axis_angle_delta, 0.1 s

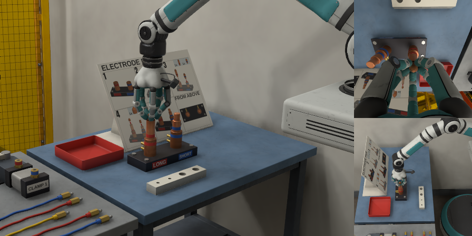R 693 102 161, 0 0 -100, 84 54 0, 18, tips 0 -17 147, 17 -5 148, 12 13 147, -10 13 147, -15 -5 147. Camera -515 1296 714, 64 -70 -31, -73 -69 3

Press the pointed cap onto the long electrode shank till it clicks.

position: 0.0 -0.1 0.5; rotation: -0.96 0.28 -0.08 0.1; gripper: 2.3; thumb: 0.0 -0.4 -0.1; index: 0.3 -0.1 -0.1; middle: 0.2 0.3 -0.1; ring: -0.3 0.4 -0.1; little: -0.4 -0.1 -0.1
